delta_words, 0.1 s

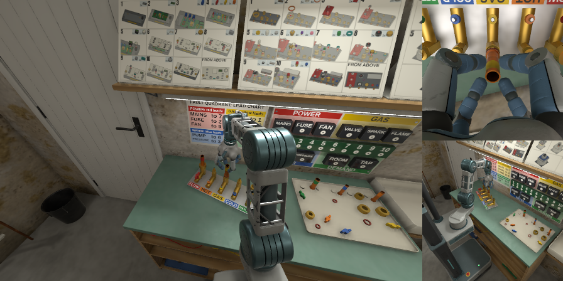R 86 583 538, 0 100 0, -29 0 96, 34, tips 0 -26 158, 27 0 157, 0 27 157, -26 0 157. Base. Camera 735, 0 61 79, 100 0 0

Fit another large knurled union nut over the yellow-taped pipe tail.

R left 7 up 34 near 16 tipaway 0 open 1t500500500i501500500m500500500r499500500 B500500500
